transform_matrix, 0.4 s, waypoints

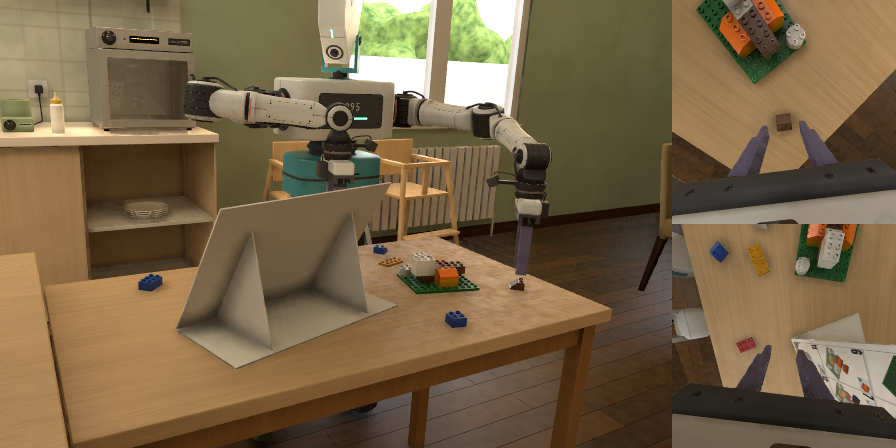R 410 -181 127, -1 0 -100, 97 -22 -1, 46. L 629 207 58, 0 0 -100, -75 66 0, 56. Base. Camera 1562 -798 482, -85 46 -26, 46 88 4
right matrix: 0.223 0.975 -0.005 0.410 0.975 -0.223 0.000 -0.181 -0.001 -0.005 -1.000 0.127; gripper: 0.046
left matrix: -0.656 -0.754 0.004 0.629 -0.754 0.656 0.002 0.207 -0.004 -0.001 -1.000 0.058; gripper: 0.056
base: 0.000 0.000 0.000

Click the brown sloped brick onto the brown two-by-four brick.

left matrix: -0.655 -0.755 0.004 0.630 -0.755 0.655 0.002 0.207 -0.004 -0.002 -1.000 0.023
